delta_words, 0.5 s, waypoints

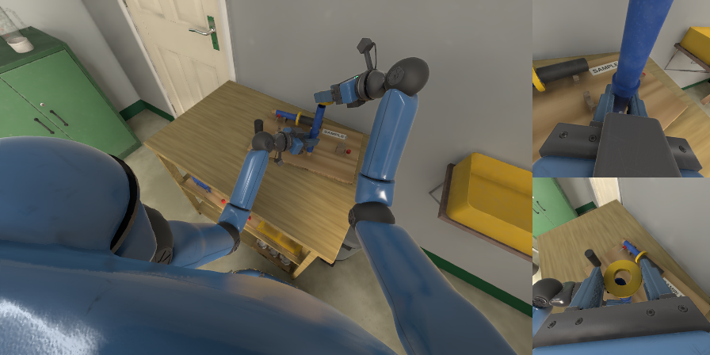R 184 355 542, -47 59 66, 82 0 58, 59. L 178 541 535, 84 34 42, 45 0 -89, 25. Base. Camera 1437, 0 83 55, 100 0 0

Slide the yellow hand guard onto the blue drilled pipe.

R left 6 down 11 near 9 ccw 2 tipleft 1 close 13 L right 0 close 13 B500500500
